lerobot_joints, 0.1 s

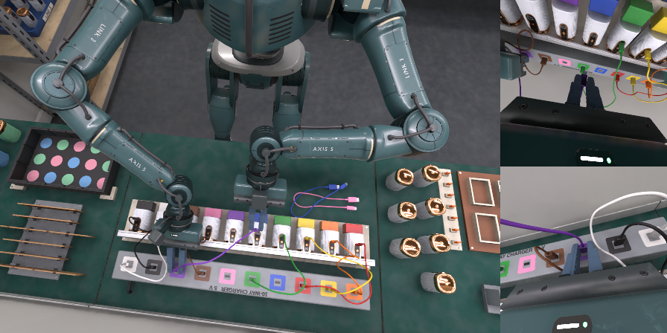R joints 87 23 -122 86 22 -52 -74, 636 -126 99, 80 -2 -60, -1 -100 1, 15. L joints 74 28 -88 111 34 -85 86, 515 62 177, 66 1 -75, -2 100 -1, 11. Torso joints 422. Base. Camera 606 63 825, -34 -5 -94, -13 99 -1
{"right_j1.pos": 86.8, "right_j2.pos": 23.3, "right_j3.pos": -122.4, "right_j4.pos": 85.6, "right_j5.pos": 22.3, "right_j6.pos": -51.8, "right_j7.pos": -73.6, "right_grip.pos": 14, "left_j1.pos": 74.1, "left_j2.pos": 27.8, "left_j3.pos": -88.3, "left_j4.pos": 110.8, "left_j5.pos": 33.8, "left_j6.pos": -85.3, "left_j7.pos": 85.8, "left_grip.pos": 10, "t1.pos": 422.0, "forward.pos": 0.0, "left.pos": 0.0, "turn_left.pos": 0.0}

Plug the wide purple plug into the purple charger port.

{"right_j1.pos": 85.2, "right_j2.pos": 22.5, "right_j3.pos": -122.7, "right_j4.pos": 83.4, "right_j5.pos": 22.0, "right_j6.pos": -50.5, "right_j7.pos": -73.5, "right_grip.pos": 0, "left_j1.pos": 74.1, "left_j2.pos": 27.6, "left_j3.pos": -88.3, "left_j4.pos": 110.2, "left_j5.pos": 34.0, "left_j6.pos": -85.0, "left_j7.pos": 85.5, "left_grip.pos": 0, "t1.pos": 421.4, "forward.pos": 0.2, "left.pos": 0.0, "turn_left.pos": 0.0}
